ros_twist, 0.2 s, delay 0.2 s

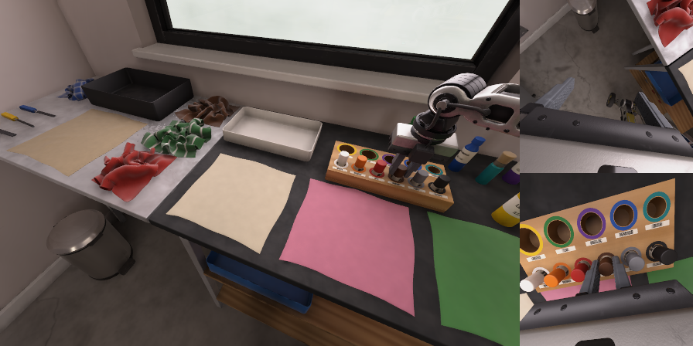R 451 -413 64, 12 -8 -99, -51 -86 0, 23. L 294 441 208, 25 5 -97, 17 -99 0, 110. Base. Head -8 45. Camera 120 -11 438, 70 -10 -71, -14 -99 0

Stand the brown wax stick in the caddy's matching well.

right_twist: {linear: {x: 0.003, y: 0.000, z: 0.000}, angular: {x: 0.00, y: 0.00, z: 0.00}}
right_gripper: {position: 0.038}
left_twist: {linear: {x: 0.000, y: 0.000, z: 0.000}, angular: {x: 0.00, y: 0.00, z: 0.00}}
left_gripper: {position: 0.110}
cmd_vel: {linear: {x: 0.000, y: 0.000}, angular: {z: 0.00}}
head: {pan: 0.00, tilt: 0.00}
